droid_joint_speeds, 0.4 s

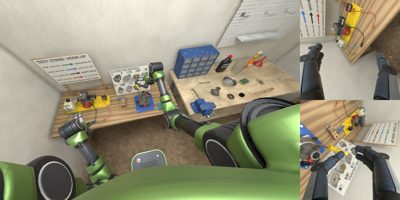R joints -6 27 89 13 -109 -55, 664 -36 1195, 32 74 -59, 24 54 81, 25, tips 0 -22 145, 12 21 146, -12 21 146. L joints 26 -15 134 0 -109 0, 426 385 1147, 69 33 -65, -58 -28 -76, 126, tips 0 75 145, 12 -74 147, -12 -74 147. Torso joints 842. Base. Head -12 58. Camera 101 -14 1834, 52 -11 -85, -21 -98 0

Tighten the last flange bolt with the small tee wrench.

[0.04, 0.71, -1.32, -0.02, 0.25, -1.60, 0.80, 0.000, 0.000, 0.000, 0.000, 0.000, 0.000, 0.000, 0.000, 0.000, 0.01, -0.01, 0.01, 0.00, 0.00, 0.00, 0.00, 0.000, 0.000, 0.000, 0.000, 0.000, 0.000, 0.000, 0.000, 0.000, 0.000, 0.000, 0.000, 0.000, 0.00, 0.00]
